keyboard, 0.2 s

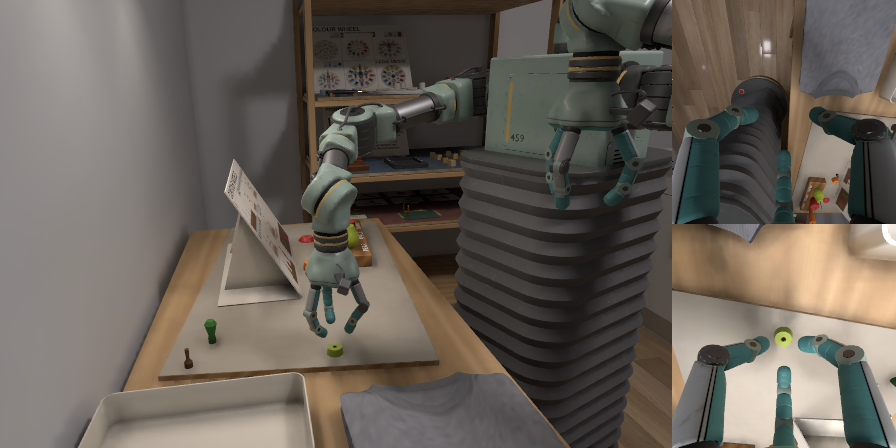R -15 432 758, 0 100 0, -96 0 29, 38, tips 0 -27 146, 23 13 147, -23 13 146. L 329 166 631, 0 100 0, -77 0 -64, 66, tips 0 41 146, 36 -21 146, -35 -20 146. Base. Camera 1306, -1 30 95, 100 3 0

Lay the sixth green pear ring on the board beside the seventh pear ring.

-
